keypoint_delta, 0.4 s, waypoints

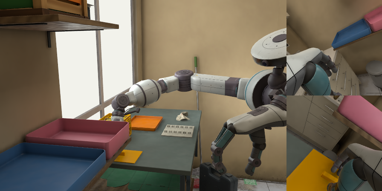R -139 538 1298, 0 100 0, -27 1 -96, 31, tips 22 32 153, 30 84 155, 6 84 155. L 221 302 613, -20 98 -4, 96 21 18, 59, tips 21 -18 154, 34 -97 155, 9 -98 155. Base. Camera 574, 0 19 98, 100 2 0

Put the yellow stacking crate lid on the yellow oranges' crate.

R499506501500500494504500502t499502500i500498500m500498500 L500500500504500501496498499t500500500i500499500 B500500500
